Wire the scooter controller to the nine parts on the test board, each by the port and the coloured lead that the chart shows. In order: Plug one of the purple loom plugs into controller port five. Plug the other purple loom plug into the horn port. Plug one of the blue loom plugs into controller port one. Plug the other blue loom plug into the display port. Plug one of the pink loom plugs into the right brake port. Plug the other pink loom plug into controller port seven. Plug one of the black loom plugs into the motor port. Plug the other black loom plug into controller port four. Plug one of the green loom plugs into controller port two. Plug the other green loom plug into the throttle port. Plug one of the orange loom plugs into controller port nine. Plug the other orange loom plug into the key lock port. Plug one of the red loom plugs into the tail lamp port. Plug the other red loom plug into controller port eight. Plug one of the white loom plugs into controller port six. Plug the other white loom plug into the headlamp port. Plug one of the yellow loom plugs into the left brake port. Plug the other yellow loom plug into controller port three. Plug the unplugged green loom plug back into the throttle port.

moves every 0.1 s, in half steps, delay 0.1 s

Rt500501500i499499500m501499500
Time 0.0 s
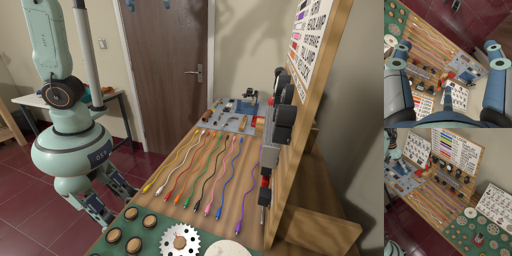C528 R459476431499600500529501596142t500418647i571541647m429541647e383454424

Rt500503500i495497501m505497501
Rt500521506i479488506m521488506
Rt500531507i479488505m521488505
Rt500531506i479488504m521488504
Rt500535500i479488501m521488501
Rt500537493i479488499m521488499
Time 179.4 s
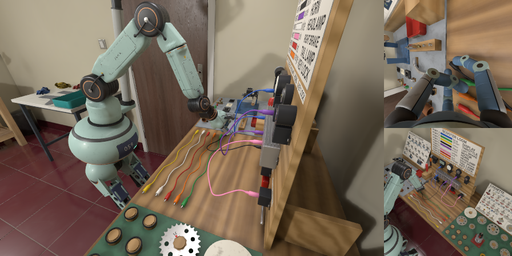C528 R545609446563569535439572466029t500529602i517509646m483510647e466487430

R499528508
R498526502
R500520500
R500516500
R500510500
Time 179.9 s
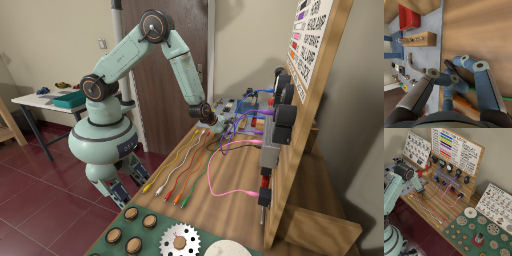C528 R545616448561569538441572463028t500529602i517509646m484508647e470493429

Ri500503501m500503500
Ri499506502m499506501
Ri499508503m499509501
Ri500511504m499512502
R500508500i501513504m499513502
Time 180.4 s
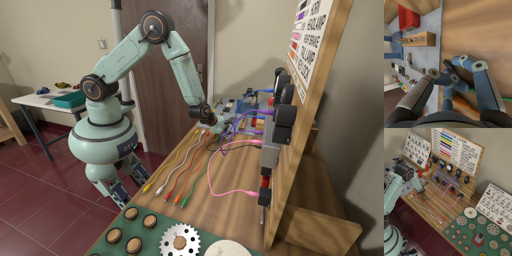C528 R545616448562569538441572463027t500529602i516508646m483508646e471493429

R500512502i502514503m500514502
hold
hold
Ri502502499m500500501
Ri503502498
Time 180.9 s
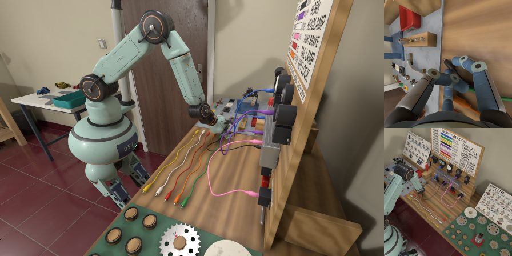C528 R545616448562569538442573463028t500529602i515509647m484510646e471493429

Ri494497499m509495500
Ri481493489m516493492
Ri480495489
R502504500t500499502i482498490m512496493
Rt500498505i485500493m513499494
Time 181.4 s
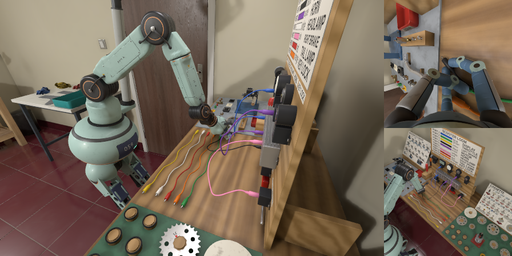C528 R544617448561570537441572463019t500529600i510503642m488501645e471494429

Rt500497504i487501494
Rt500496501i487500494
hold
Rt500502500
Rt500503498
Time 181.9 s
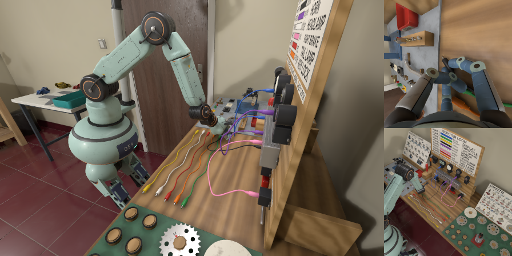C528 R545617448561570538441572463017t500525602i510504642m487501645e471494429

hold
hold
Ri488495496m512499496
Rt500500501i483493489m520495488
hold
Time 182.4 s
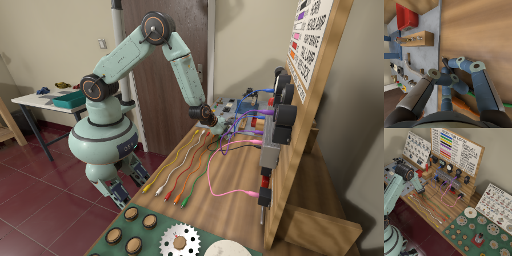C528 R545617448561569538441572463019t500528600i510503643m487501645e471494429

Rt500500502
Ri484498490m520498489
Ri484499491m520499490
hold
hold
hold
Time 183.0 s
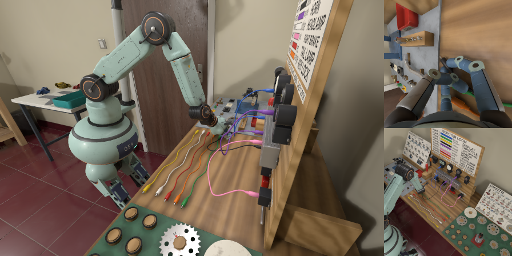C528 R545617448561569538441572463018t500528602i510500641m487499644e471494429

R492488501
R482474503500498502500
R465462516500496504500
R446456532498496506500
R427452549491496515500
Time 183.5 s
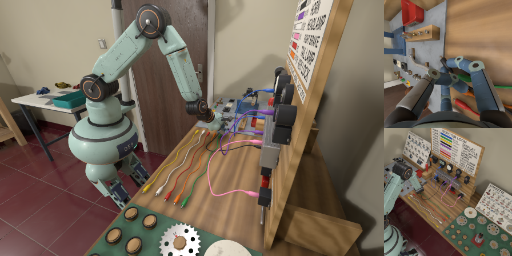C528 R539611450559571538440571462018t500528602i510500641m487499644e468489430

R418454556485494521500
R420456537481498521500
R430458507477506520500
R445458464471516516500
R457458435469524512500
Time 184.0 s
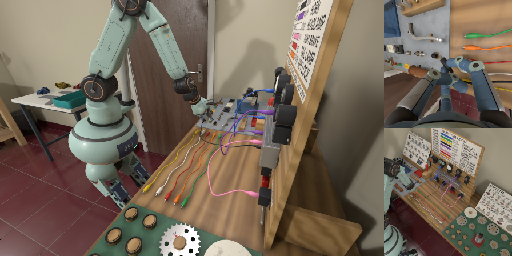C528 R519599457547585525429553453018t500528602i510500641m487499644e450471439

R474470444476520508500
R488486471486510505500
R491494483490506505500
R491494485492506503500
R495490482492508501500
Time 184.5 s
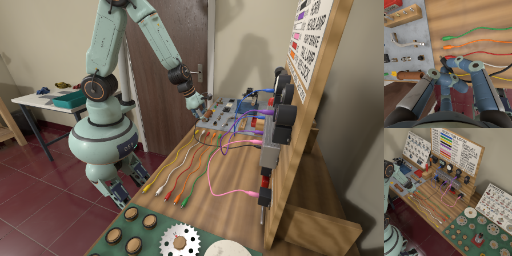C528 R513593445545589504421542456018t500528602i510500641m487499644e439464440

R497490482492508501500
R497492482492506499500
R495492482492506499500
R495492484492508499500
R495492482492508499500
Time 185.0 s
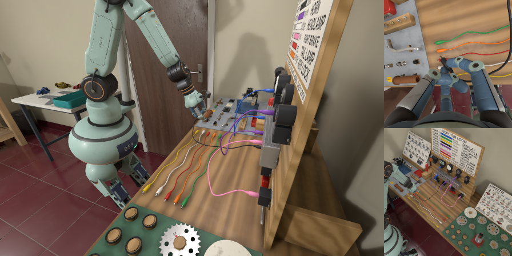C528 R512590440545589495418539458018t500528602i510500641m487499644e436462441

R495490480490508501500
R485476457480516499500
R477458427468528496500
R480448409461536491500
R489446404459538487500
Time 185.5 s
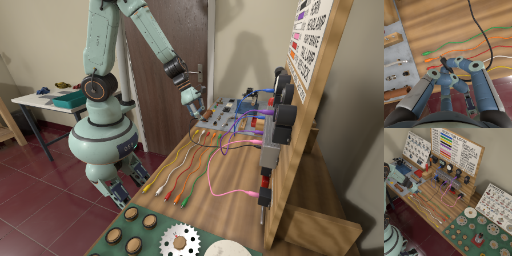C528 R508583427544585471412534466018t500528602i510500641m487499644e430460441

R514454407461538485500
R540462411465534482500
R571474419473528482500
R595486429481522485500
R608496439489514491500
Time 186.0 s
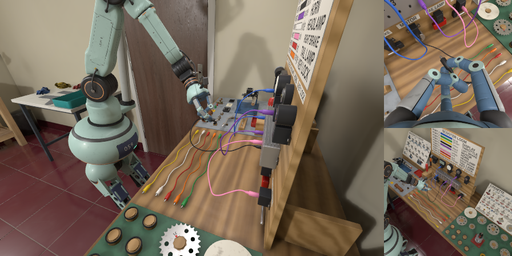C528 R518572402541565436410539482018t500528602i510500641m487499644e435462441

R611500448
R603504459
R592504466
R572504475
R551502483
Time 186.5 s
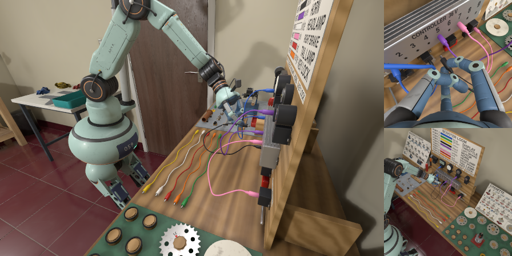C528 R544572390539562432410541486018t500528602i510500641m487499644e454474437

R527502490500498498500
hold
R502500500
hold
hold
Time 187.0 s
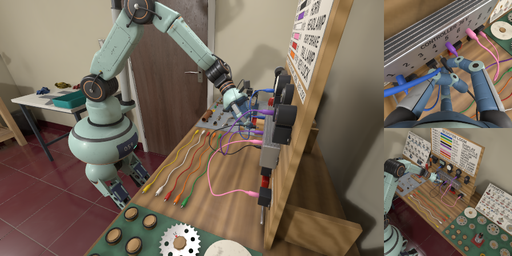C528 R549572388540562433410541485018t500528602i510500641m487499644e458477436

hold
hold
R510500495500496500500
R517502491500494500500
R517504489
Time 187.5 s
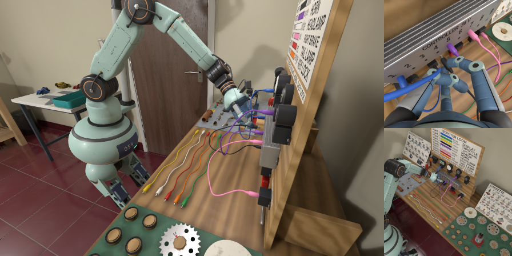C528 R551572387541562433411541483018t500528602i510500641m487499644e458478436

R514504493500498498500
R510502497
R508500497
hold
hold
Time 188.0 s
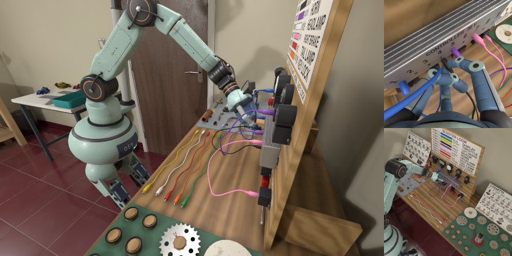C528 R554573386543562434411542482018t500528602i510501642m487499644e460479435

R504500498
hold
hold
hold
R504500496514500495500
R506498496523500490500
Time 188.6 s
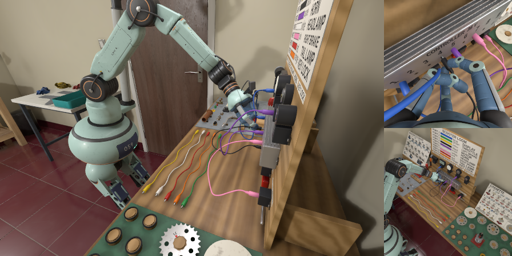C528 R554573386543562434411542482018t500528602i510502642m487499644e460479435

R508498495506500498500
R510502497480500507500
R510504499469500514500
R508502499471500512500
R506500496492500503500
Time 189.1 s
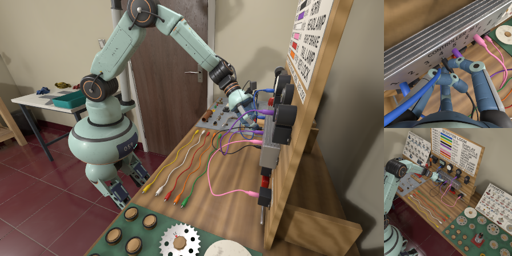C528 R555573386541560432410539481018t500528602i509503642m487500644e461481435

R506500494516500493500
R504498494517500491500
hold
hold
hold
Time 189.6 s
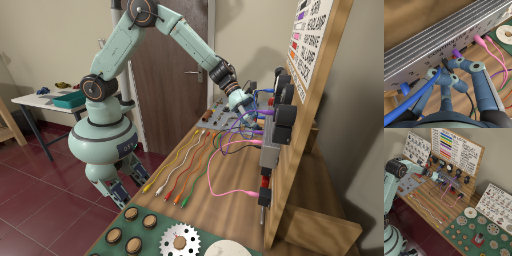C528 R555573386543562434411542482018t500528602i509503642m487500644e460480435

hold
Ri502502499m502502497
Rt500500499i508505499m492505499
Rt500500498i508505499m492505499
Ri509504498m491504498
Ri508505502m494504501
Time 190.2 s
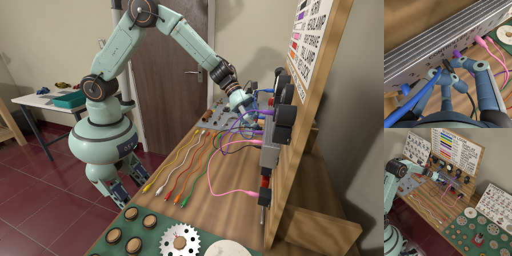C528 R555573385543562434411542482026t500528601i514507640m482504643e461480434

Rt500500501i502502505m501503503
Ri496499503m505502503
Rt500500502i495499503m506502503
Ri497500502
hold
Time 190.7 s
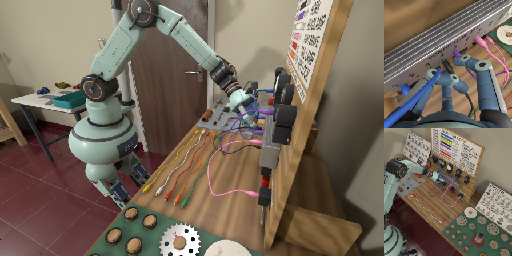C528 R555573385543562434411542482030t500528602i517509644m481508645e461480434

hold
R494500506498504494500i500500501
R489498511495508486500
R487496513493508482500
R487498513495506482500
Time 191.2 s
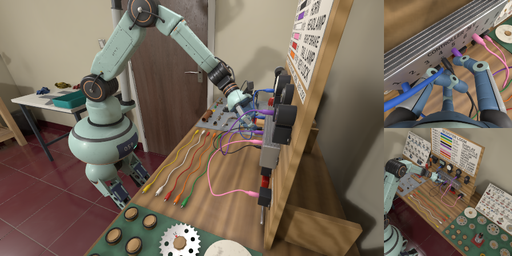C528 R554572387544557431413547484029t500528602i517510647m483509647e460480435

R492498507497504488500
hold
hold
hold
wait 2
R498502500
